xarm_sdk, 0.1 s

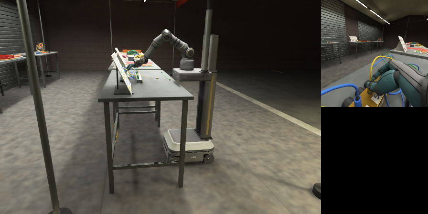R 634 -140 913, 71 6 -70, 24 -96 16, 0, tips 15 31 103, 14 48 105, 6 36 58. Base. Camera 621 1943 1203, -15 -94 -31, -99 15 2
arm.set_servo_cartesian([634.0, -140.3, 913.3, 166.9, -44.2, 23.5])
arm.set_gripper_position(0)
arm.move_thumb(15.4, 30.8, 103.4)
arm.move_index(14.1, 47.5, 104.9)
arm.move_middle(5.6, 36.4, 57.5)
base.move(0.0, 0.0, 0.0)

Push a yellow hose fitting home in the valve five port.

arm.set_servo_cartesian([634.6, -138.6, 907.2, 167.1, -44.0, 23.3])
arm.move_thumb(13.9, 41.4, 100.0)
arm.move_index(15.5, 36.1, 100.4)
arm.move_middle(5.6, 36.9, 56.4)
